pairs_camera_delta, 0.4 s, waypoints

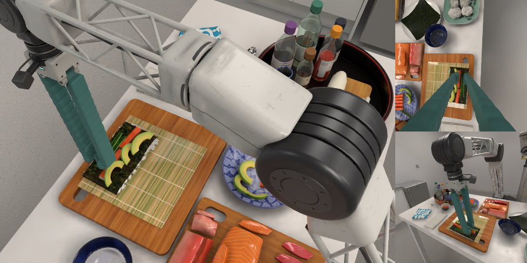R -238 53 937, 10 66 75, -85 -34 41, 18. Camera 904, 0 -54 -84

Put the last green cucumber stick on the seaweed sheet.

position x=+100 y=-32 z=+0 rotation rx=-0.9 ry=+11.8 rz=+21.9 grip=+1
